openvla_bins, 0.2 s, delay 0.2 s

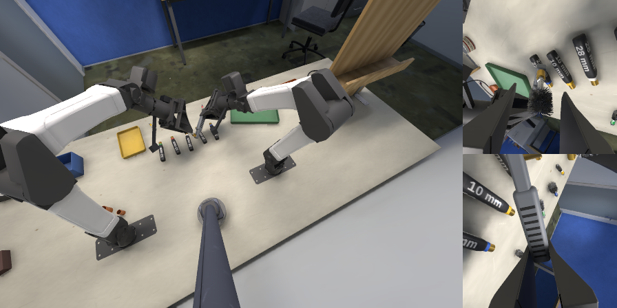R -118 -163 682, -77 -5 63, -58 -35 -74, 21. L -178 -89 615, 60 14 78, -78 -11 62, 59. Camera 626, 0 -47 -88

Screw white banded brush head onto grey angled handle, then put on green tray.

128 128 128 128 128 128 55 130 127 127 83 103 68 200
